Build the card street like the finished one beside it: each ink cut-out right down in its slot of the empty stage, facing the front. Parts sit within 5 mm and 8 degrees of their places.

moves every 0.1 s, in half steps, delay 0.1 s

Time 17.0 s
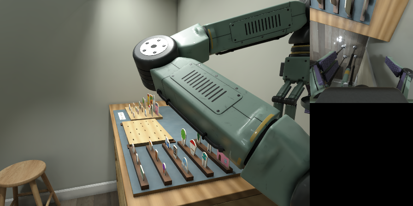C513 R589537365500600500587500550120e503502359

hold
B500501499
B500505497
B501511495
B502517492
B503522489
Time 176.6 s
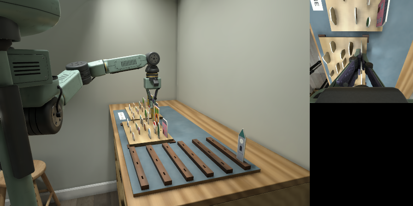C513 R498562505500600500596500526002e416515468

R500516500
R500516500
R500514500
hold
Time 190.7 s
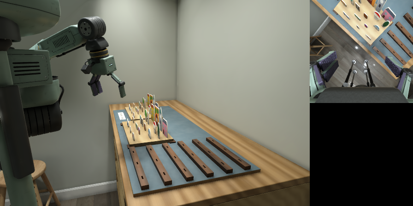C513 R458534432513597521585499448120e370505450

hold
hold
hold
hold
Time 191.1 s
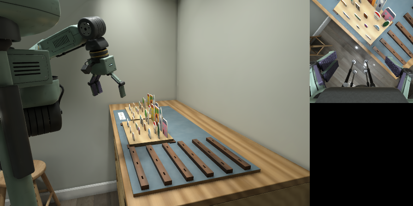C513 R458534432513597520585499448120e370505450

hold
hold
hold
hold
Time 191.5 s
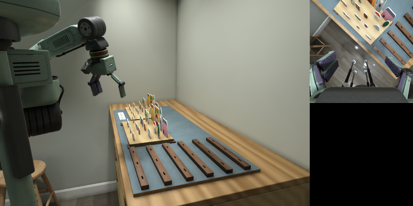C513 R458534432513597520585499448120e370505450

done
